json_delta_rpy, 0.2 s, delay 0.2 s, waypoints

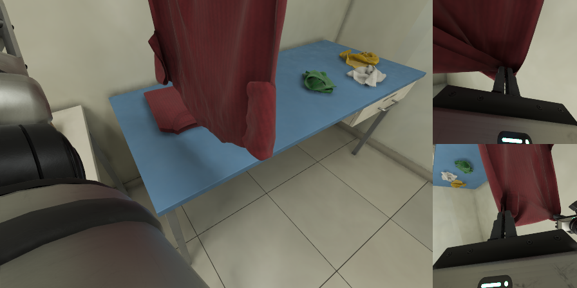R 398 223 1471, 72 55 -43, -61 79 0, 4. L 469 597 1546, 79 58 -18, -59 81 0, 5. Base. Head 42 45. Camera 101 55 1364, 52 47 -71, 67 -74 0

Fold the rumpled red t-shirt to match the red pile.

{"right": {"position": {"x": -6.2, "y": 15.8, "z": -1.1}, "rotation": {"roll": 0.2, "pitch": -0.2, "yaw": 0.9}, "grip": 0.00}, "left": {"position": {"x": -3.1, "y": 16.7, "z": -1.1}, "rotation": {"roll": 0.7, "pitch": -0.1, "yaw": 2.5}, "grip": 0.03}, "head": {"pan": -0.1, "tilt": 0.0}}
